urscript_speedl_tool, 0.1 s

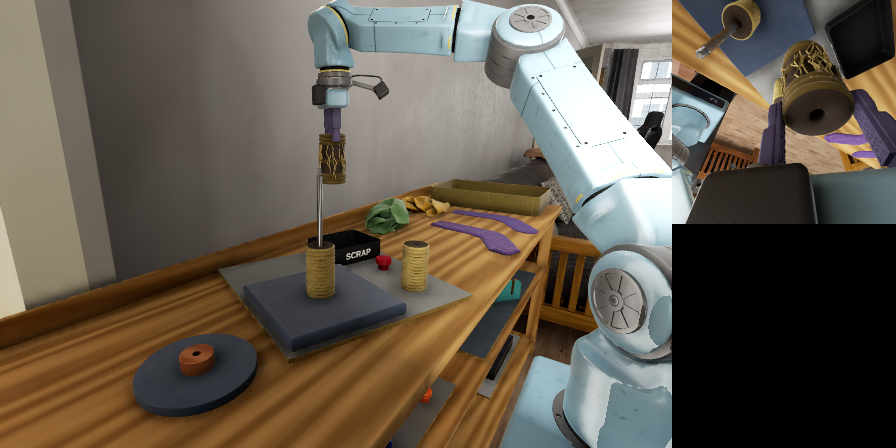R -1 23 757, 1 100 0, -23 0 97, 54. Camera 361, 0 26 96, 100 0 0

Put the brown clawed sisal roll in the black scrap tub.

speedl(in_tool([-0.097, 0.204, 0.162, 0.00, 0.00, 0.00]), a=5)
rq_move(96)
